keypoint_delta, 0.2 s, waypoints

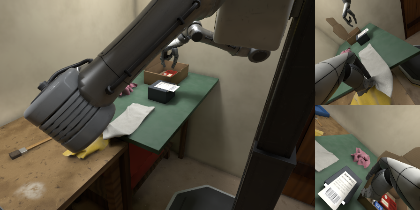R 69 378 1082, 1 100 0, -94 1 33, 17, tips 15 28 134, 17 74 136, 7 47 80, -11 43 71. L -190 470 681, 0 100 -1, -41 -1 -91, 0, tips 17 -38 134, 18 -53 135, 7 -48 68, -11 -46 60. Base. Camera 1350, 1 50 87, 100 -3 0

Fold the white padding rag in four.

R500500500495501501503501498t500499500i500500500m500500500r500500500 L511480511496500494500500502t504471487i506528485m500500501r500501501 B500500500
